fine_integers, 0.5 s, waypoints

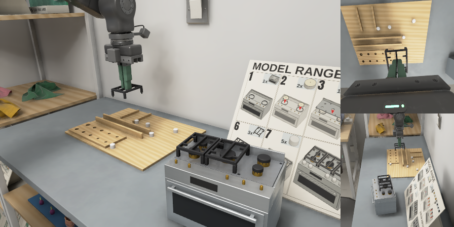R 604 -136 188, 0 1 -100, -14 -99 -1, 3. Base. Camera 5 -650 393, 80 49 -36, 51 -86 -4
60406,-13624,18834,-31277,2153,-51,327,0,0,0

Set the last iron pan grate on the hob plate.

53026,-31712,19651,-31374,1601,20,28,-15,3,-2
